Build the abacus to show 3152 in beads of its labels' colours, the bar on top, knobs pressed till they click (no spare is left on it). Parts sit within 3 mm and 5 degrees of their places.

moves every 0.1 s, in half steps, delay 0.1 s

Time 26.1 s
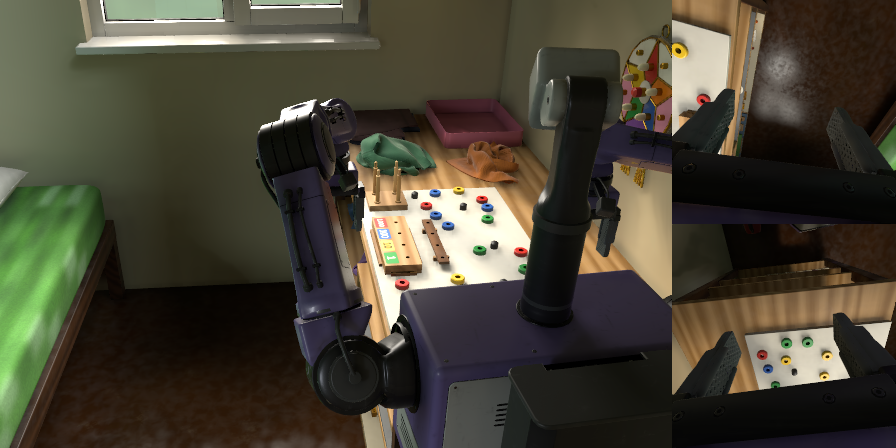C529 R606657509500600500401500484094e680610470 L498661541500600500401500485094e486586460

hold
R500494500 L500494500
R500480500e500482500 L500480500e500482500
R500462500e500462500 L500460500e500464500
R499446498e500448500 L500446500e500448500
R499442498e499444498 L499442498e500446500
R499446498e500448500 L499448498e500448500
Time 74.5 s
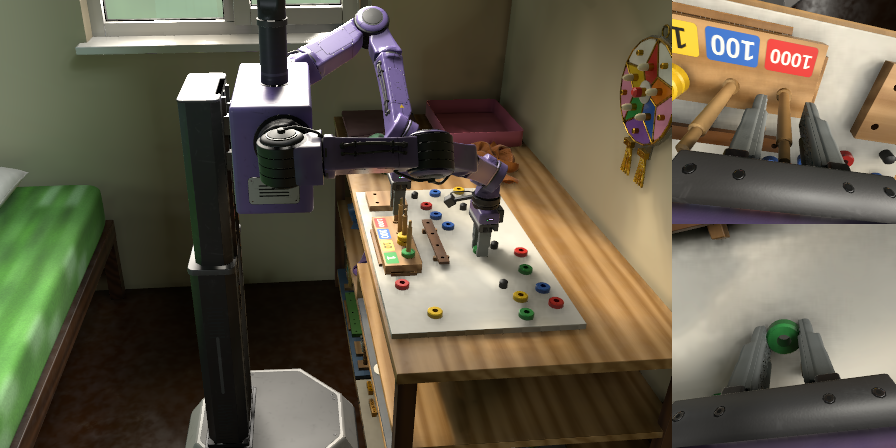C529 R593724624500600500492500600030e547631564 L542709652500600500493500600035e525604718

R495486497 L504488501
R486464496 L513468502e489490510
R466438488e499448460 L540460505e487492513
R439420481e495428442 L577468510e498504507
R419410473e487416431 L610488520500500500509e510520499
R409408468e479410433 L628506528e519532494
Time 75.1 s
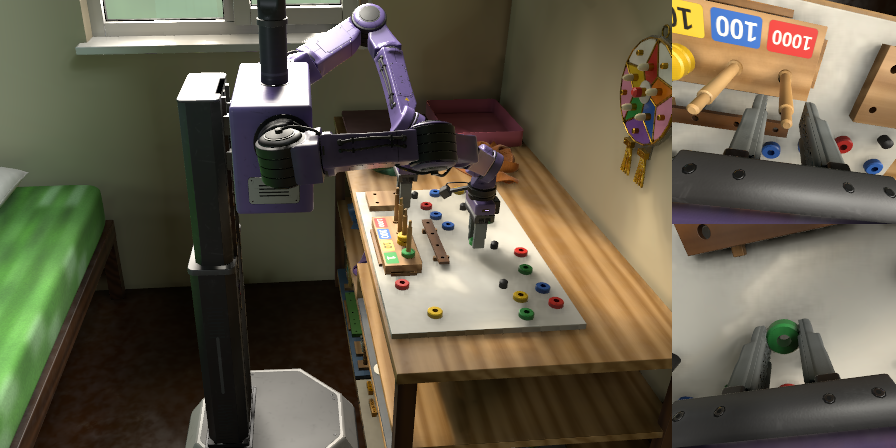C529 R586713622501600500492500600030e546619555 L550703654500600500493500600037e524604719

R404412467e472414436 L625520546e517540501
R400414466e467420439 L614524567e510542511
R395420466e463426441 L597526592e498540526
R390428463e459434442 L578526611e487536536
R390448463e459446448 L565528622e481534542
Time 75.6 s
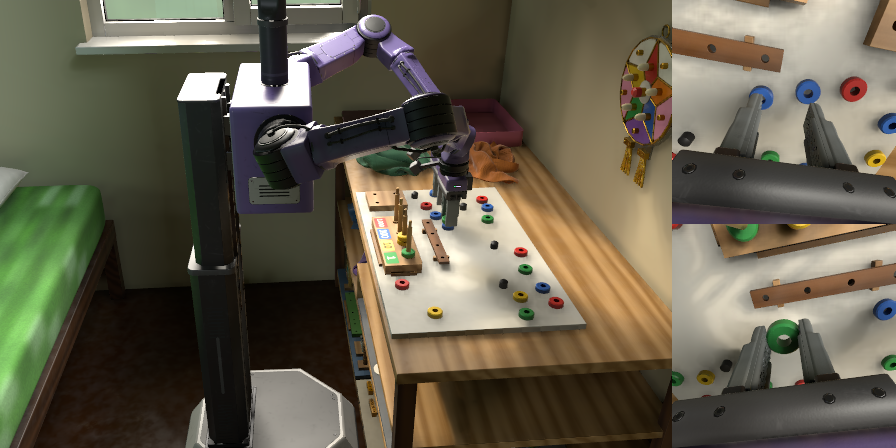C529 R565694614501600501492499600030e539602541 L575707666499600500493500600044e526612722

R395470464e464460457 L556528627e476534542
R414490470e475474469 L554526627e479534537
R438500479 L552526628e484534529
R464504487 L548524623e485532524
R483504493 L544524612e492532515
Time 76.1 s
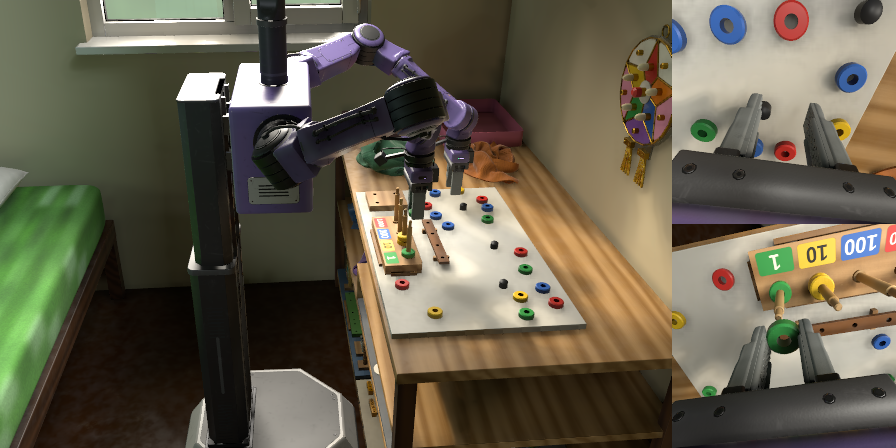C529 R546689608501600500492500600030e533596534 L588713694500600500493500600044e522620730

L535518592
L526514565
L517506538
L508504516
hold
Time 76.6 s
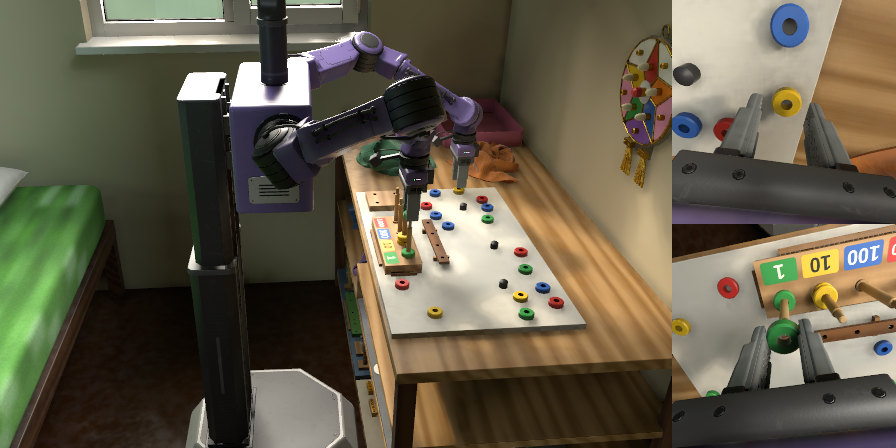C529 R545689607500600500492500600030e533595534 L594716710500600500493500600044e522624731

L500500500
hold
hold
R499508503 L500520500
R499520503 L499538498
R499538503 L499546498
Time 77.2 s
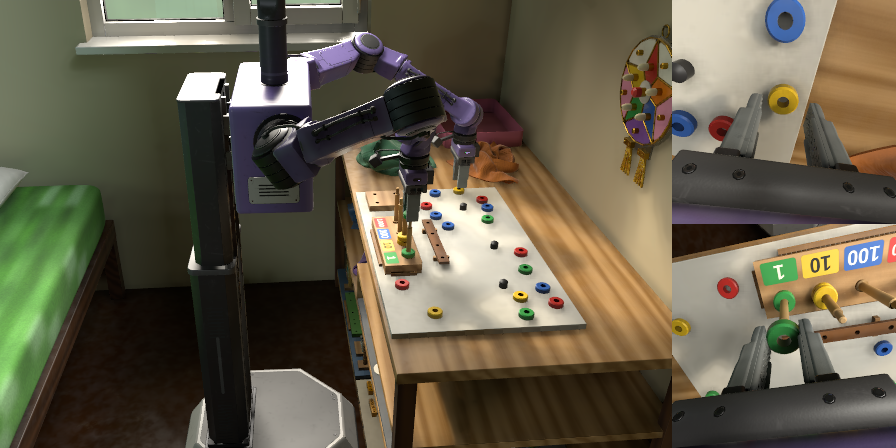C529 R545691608500600500492500600030e534596534 L594719710500600500493500600044e522625730

R500552500 L502534499
R500570500e524536515 L500520500
R499580498e527546518
R499580498e525546519
R500568500e521538518
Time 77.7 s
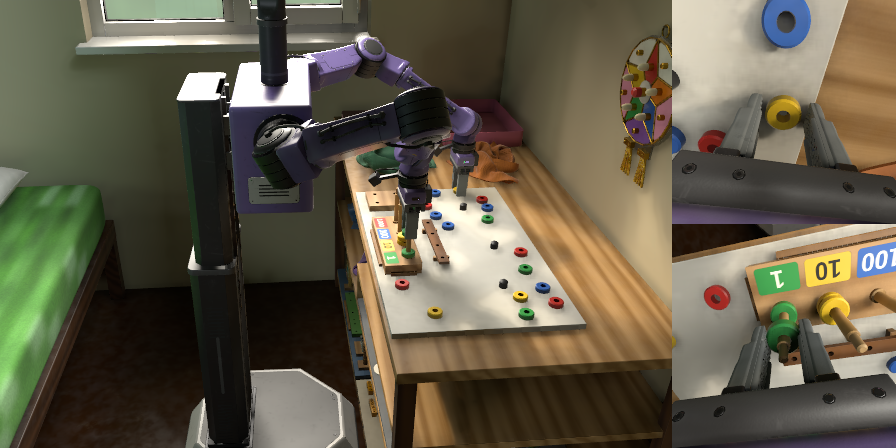C529 R545705608500600500492500600030e539603538 L594724710500600500493500600044e523627729

R500550500
R500532500
R500516500
hold
hold
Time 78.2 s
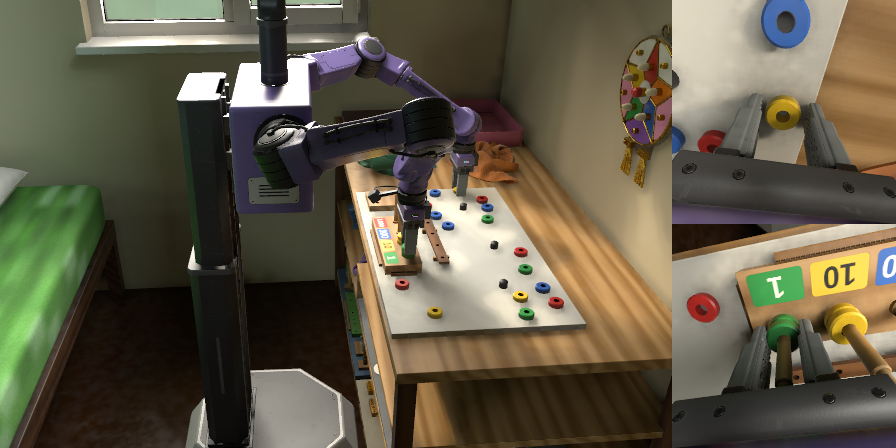C529 R545713608500600500492500600030e541607541 L594724710500600500493500600044e523627729

R500500500500500500512 L500500500500500500460
L500500500500500500460
L500500500500500500467
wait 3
R500472500 L498474494
R500442500 L492450484
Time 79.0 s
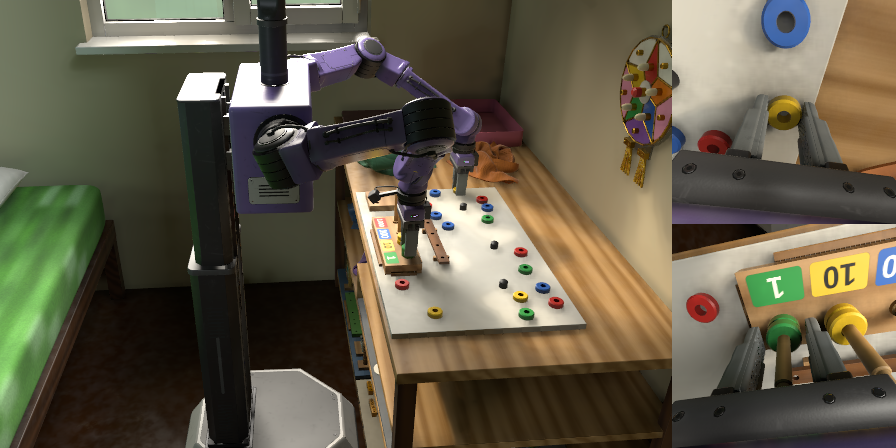C529 R545713608500600500492500600042e541607540 L594724710500600500493500600033e523627729

R500404500e469450472 L474430456e480458517
R498384494e462446462 L456430426e478456516
R501382483e455450450 L442438404
R507400464 L439446394
R512450435 L437456390
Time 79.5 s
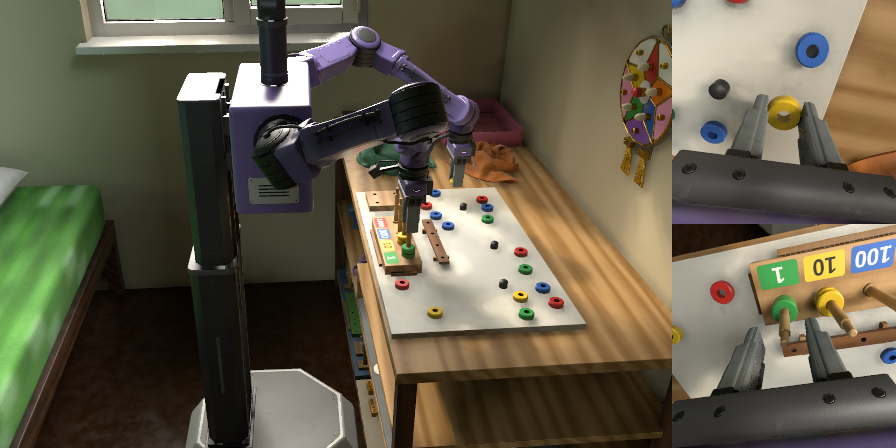C529 R545691606501600500492500600042e533596532 L587710697501600500493500600033e519617732

R520498409e461514416 L437456388
R521542394e468540412 L436458387
R521564389e469554415 L436456387
R520576390e467558422 L434458387
R520580392e463560428 L435458389e515462463
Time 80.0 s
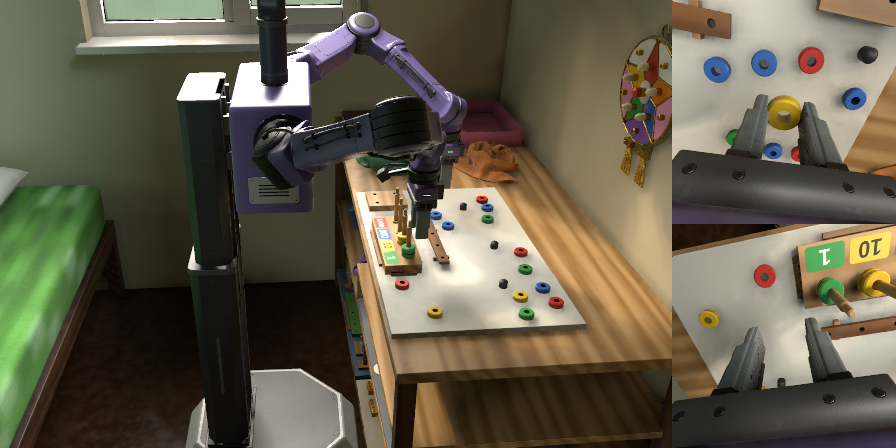C529 R549694586500600501492499600042e525603513 L573700673501600500493500600033e521607726

R520580392e460560433 L435458389e518462454
R519578394e458558438 L437460388e520462447
R519572401e459552448 L436464387e521460438
R517562414e464542462 L434470387e523464431
R512546437e475530475 L434478387e524466422
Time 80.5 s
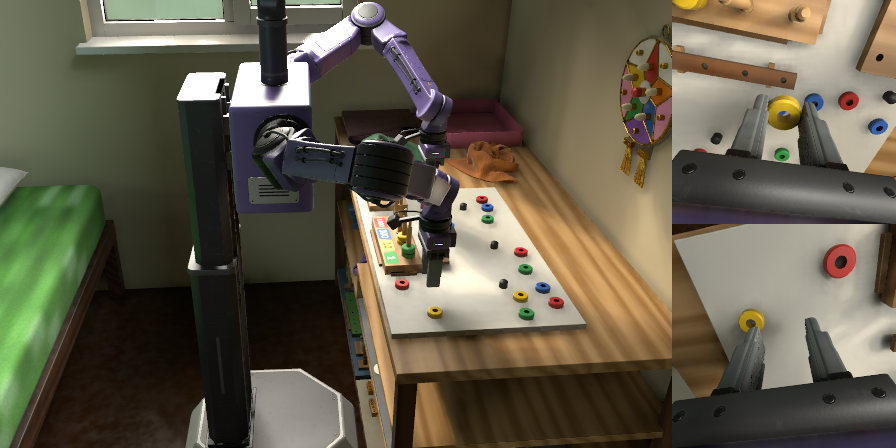C529 R554711564500600501492499600042e516615500 L559692649500600500493500600033e525599714

R507530459e484520484 L435484389e524472416
R504514480 L440492398e520478417
L448496410e517486425
L460498433e510492444
L474498456e509496463
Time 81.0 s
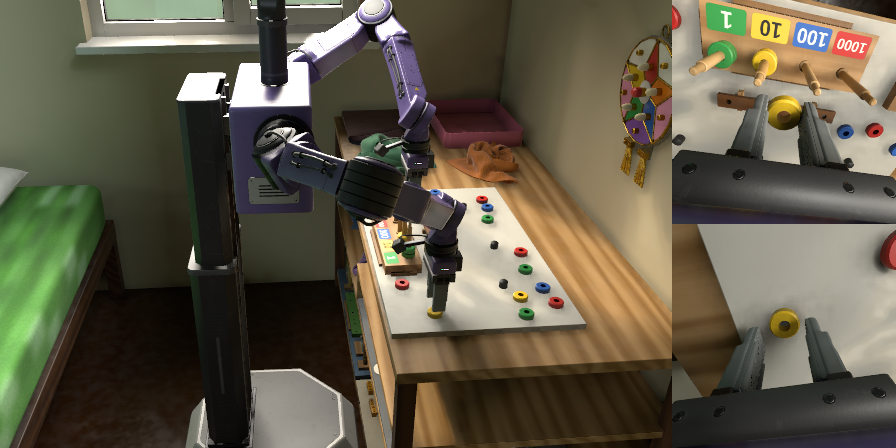C529 R555716556500600500492500600042e513618498 L546689627500600501493499600033e529594697

L486500477
hold
hold
R500500500
hold
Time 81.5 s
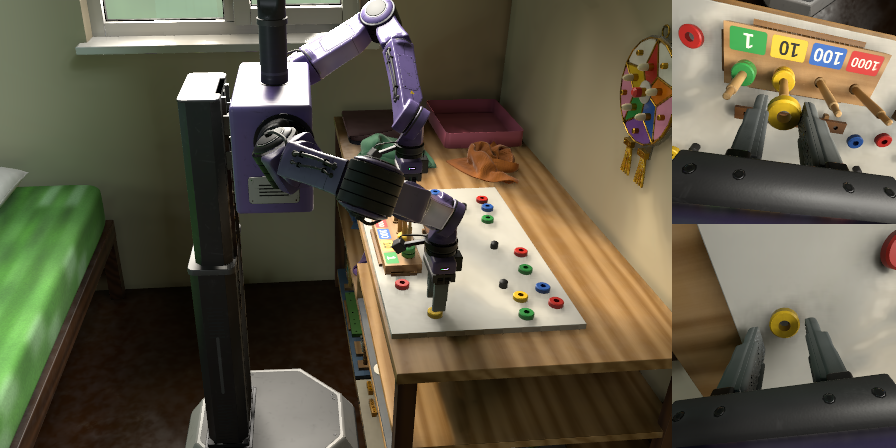C529 R555716557500600500492500600042e513618498 L543689622500600500493500600033e530594695

R500504500
R500520500 L501508502
R501538502 L501520502
R501542502 L503540501
R500536500 L502558499
R500520500 L500574500e523538480
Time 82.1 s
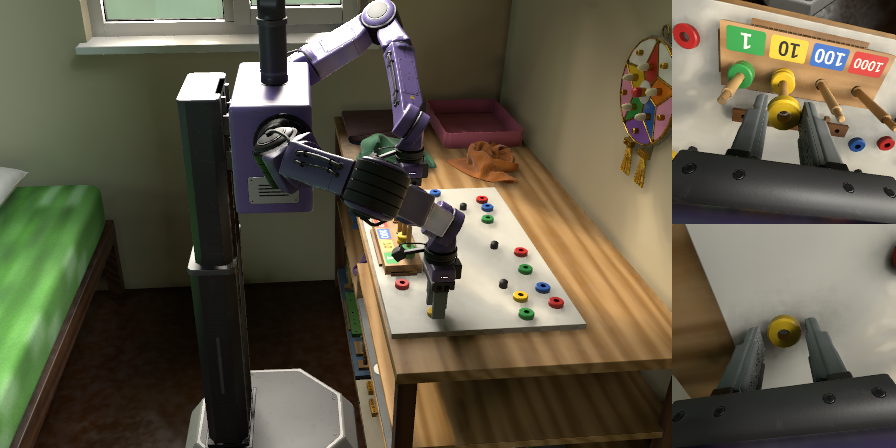C529 R555723557500600500492500600042e517619500 L544695622500600500493500600033e532596693

L498580501e523544482
L498570501e520540483
L500552500e514528487
L500528500
hold
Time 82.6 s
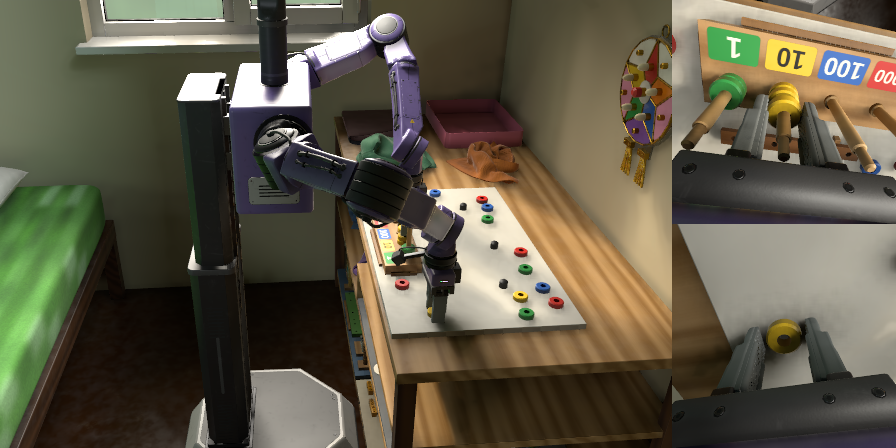C529 R555724557500600500492500600042e517620500 L544709622500600500493500600033e536603689

L498504501
R500500500500500500460 L500500500500500500510
R500500500500500500460 L500500500
R500500500500502500466
hold
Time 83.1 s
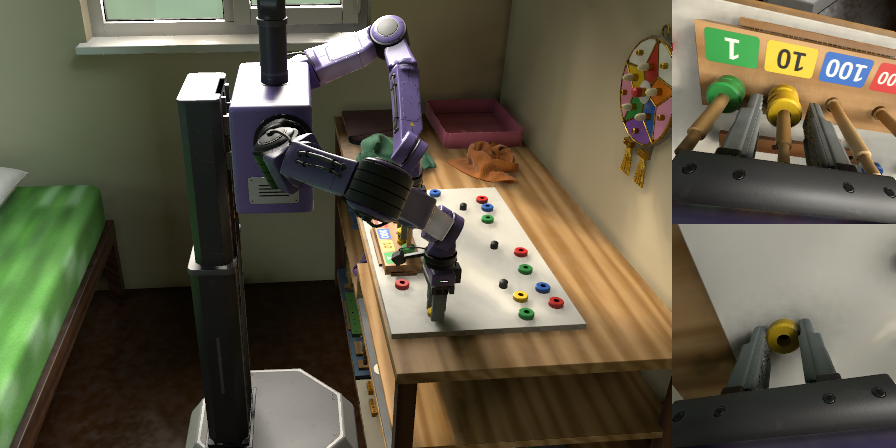C529 R555724557500600500492500600031e517620500 L544709622500600500493500600043e536604689

hold
hold
R499474509 L503482501
R497446522 L511466502501500502500
R491418549e501464510 L540470505500500506500
R487406574e515456525 L568490515498500513500e509534527
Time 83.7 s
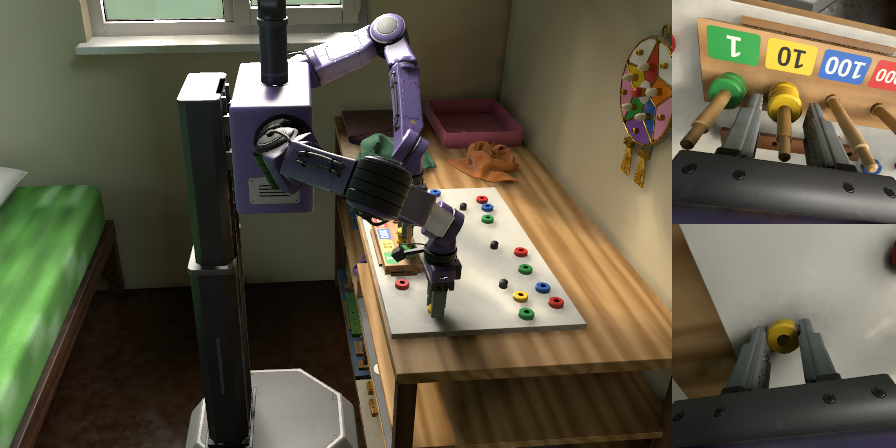C529 R555718559500600500493500600031e516616500 L545706622499600500493500600043e535602690

R485402592e526446538 L592512534498500520500e516558535
R485402598e532440550 L596524554498500524500e515566539
R484406603e535436560 L589528575498500524500e510564541
R481412606501500502500e536438570 L576530588498500524500e504558543
R477426613e541442583 L565530598498500524500e501554540
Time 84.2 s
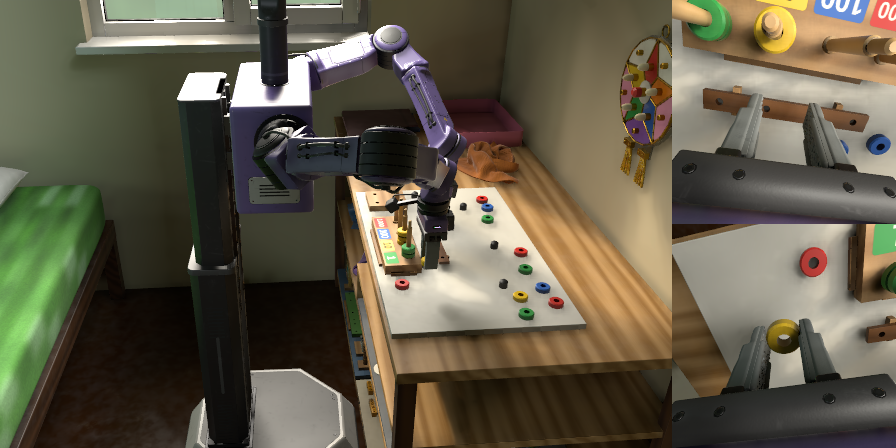C529 R552697579501600500493500600031e523603511 L564709632484599499493500600043e537615699

R478442622e545450597 L559528600498500524500e500550532
R479466632e553462611 L551526593499500522500e500544523
R481486635e553474619 L544522580499500517500e501538515
R479502630e548488621 L533516559
R479508619e538498612 L521510537500500506500
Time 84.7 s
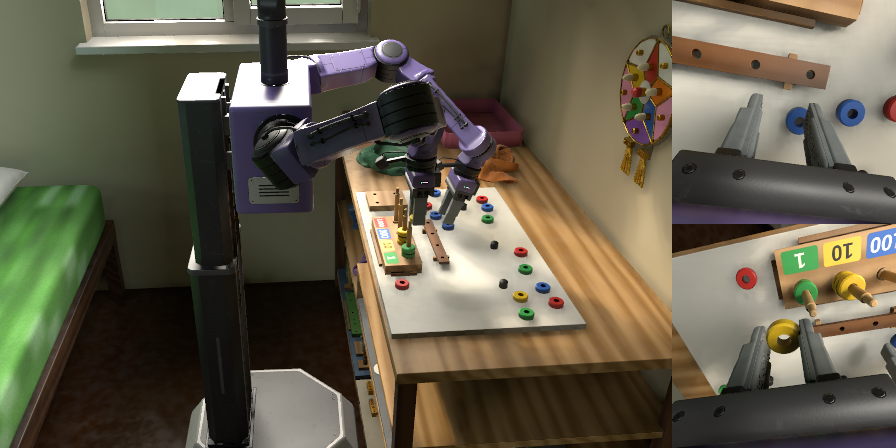C529 R547688606500600499493501600031e533595535 L576714652468595497493501600043e537625704

R483510594 L510504518
R487508568
R495506535 L500500500
R499502515
hold
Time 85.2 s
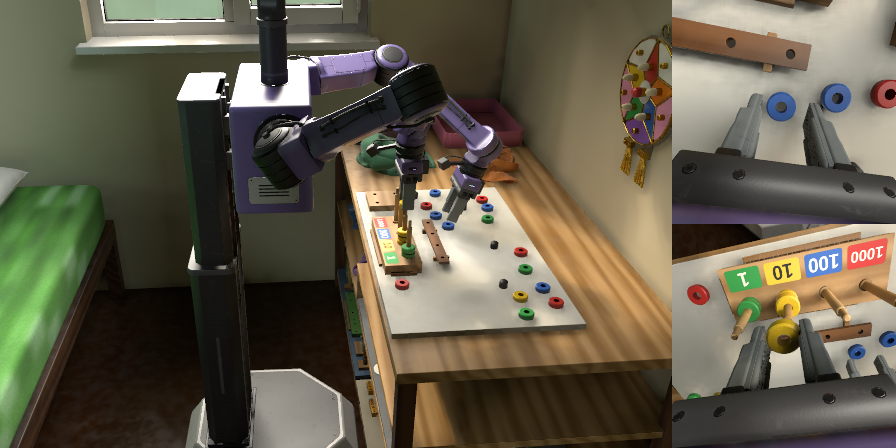C529 R544689622500600500493500600031e537595549 L577715656466594497493500600043e537626704

hold
hold
R501510502 L500520500
R501520502 L502538499
R500540500 L502546499
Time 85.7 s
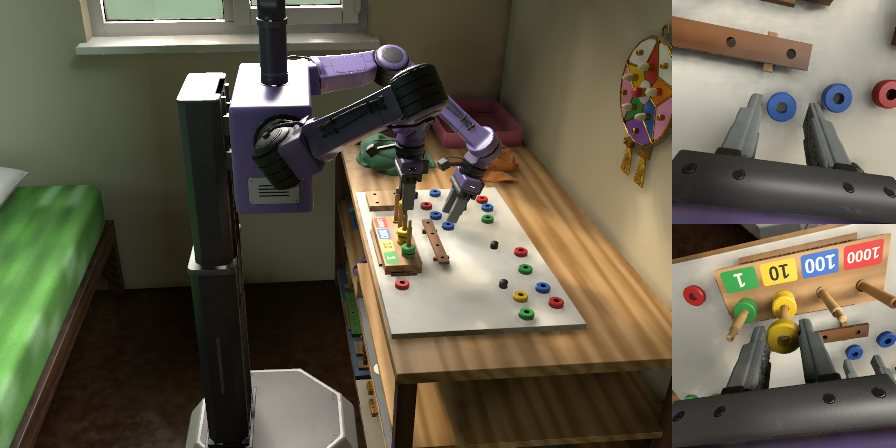C529 R544691623500600500493500600031e537595549 L577718656466594497493500600043e538627703

R500554500e517530513 L502536499
R500566500e522540514 L500520500
R500566500e520540516
R500556500
R499538498
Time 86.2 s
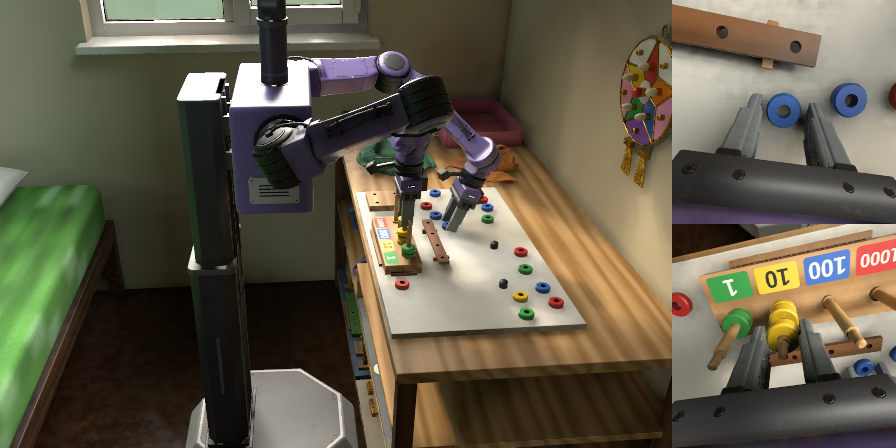C529 R544704623500600500493500600031e541602553 L578723656466594497493500600043e538630702

R500520500
L500500500
hold
R500500500500500500511 L500500500500500500460
L500500500500500500460
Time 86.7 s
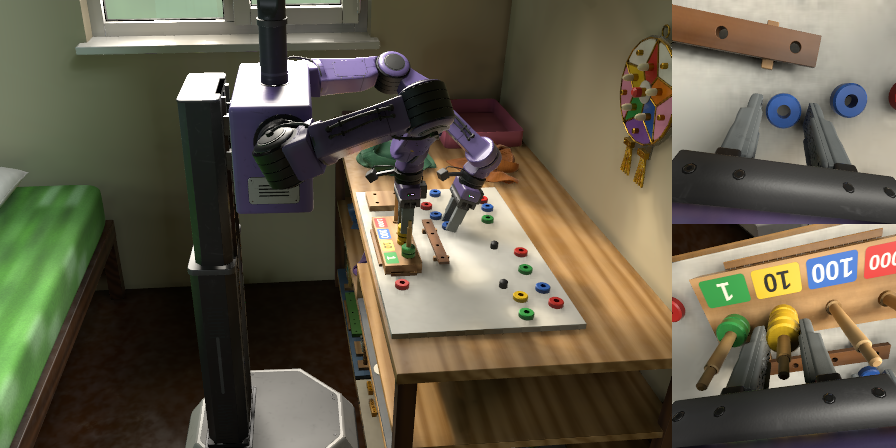C529 R544706623500600500493500600042e542603554 L578723656466594497493500600043e538630702

L500500500500500500460
L500500500500500500490
L500500500500500500490
L500500500500500500490
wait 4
R503476497
R513456494 L497496499
R544456479e492488463 L492474494
R578474463e498510452 L480446490
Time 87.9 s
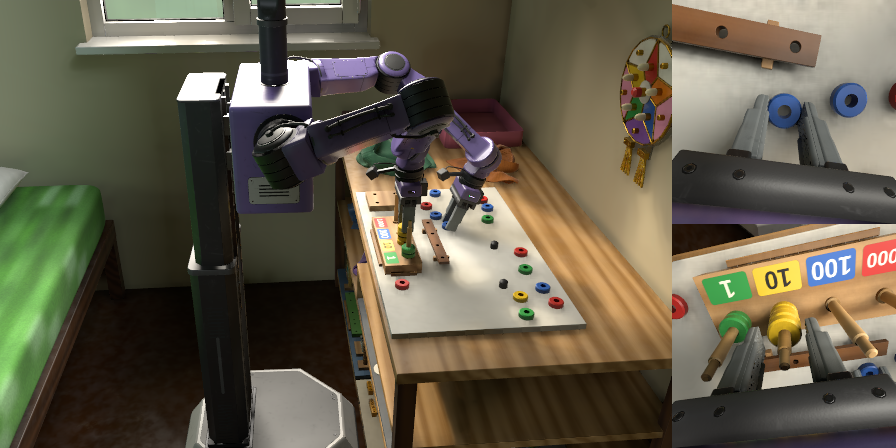C529 R545702622500600500492500600042e540601551 L578722656466594497493500600032e538629702

R605500449e504530450 L461418479
R618518443e507538458 L440402467
R619528439e509546463 L425396460
R617532435 L416394459501500502500
R612532426 L411398456e474430517
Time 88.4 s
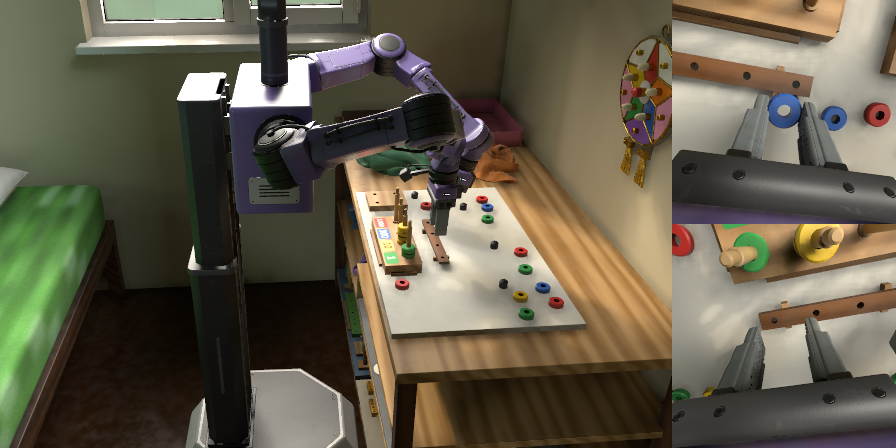C529 R568703611499600500493500600042e542609541 L567704650467594497493500600032e534614708

R608532419499498498500 L408408453e475438513
R600532409 L407430449e479450505
R594532403 L410456452e486462496
R587532396 L428482461e494478494
R582532394 L449496475
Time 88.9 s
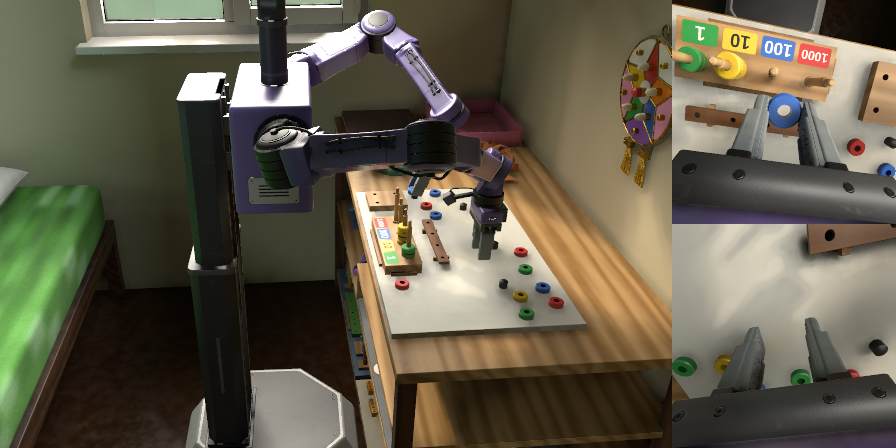C529 R591710592499600500492500600042e542618534 L547688640466594498493500600032e530603709

R574530401 L474504486
R564526415
R548518437
R530512458e500522494 L498500501
R516506480
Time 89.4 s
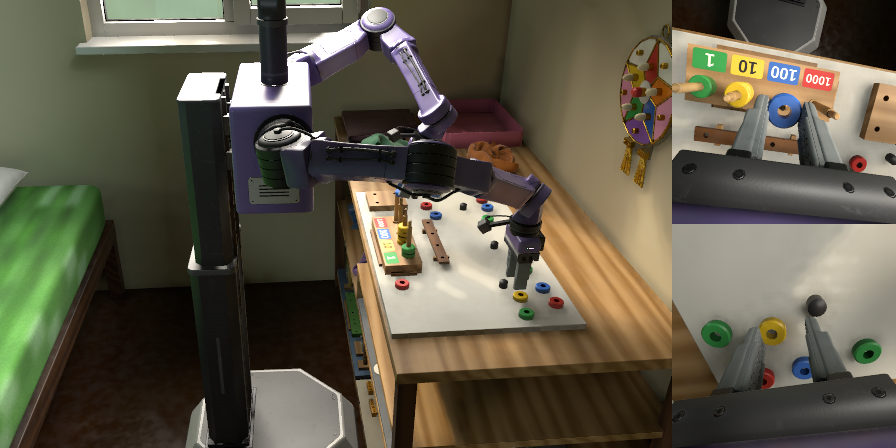C529 R605716573499600500492500600042e542625531 L543689637466594497493500600032e530603709

R506502492
hold
hold
hold
R500520500 L500508500
R500538500 L502520499
